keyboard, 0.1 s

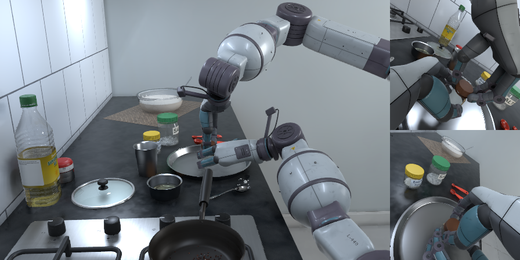R 37 382 1034, -1 100 1, 1 -1 100, 30, tips 33 30 154, 33 84 155, 8 78 153. L 42 423 1023, -46 46 76, 85 0 52, 39, tips 19 -29 152, 30 -90 156, 5 -88 155. Camera 1358, -1 31 95, 100 2 0

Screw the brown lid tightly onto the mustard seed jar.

R> thumb -1 -4 1 index 0 3 0 middle 0 2 0 L> z7 thumb 0 3 0 index 0 -4 0 middle 0 -3 0
